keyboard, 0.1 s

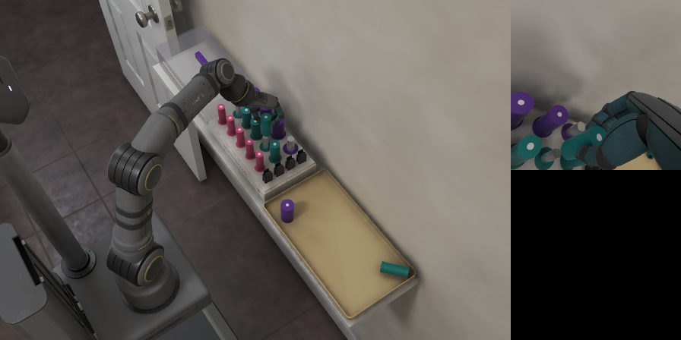R -25 1180 932, 0 100 0, 100 0 4, 20, tips 13 22 105, 18 55 105, 3 55 105. Base. Camera 1347, -4 83 55, 100 4 0

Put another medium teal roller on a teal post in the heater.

> a1 f2 x15
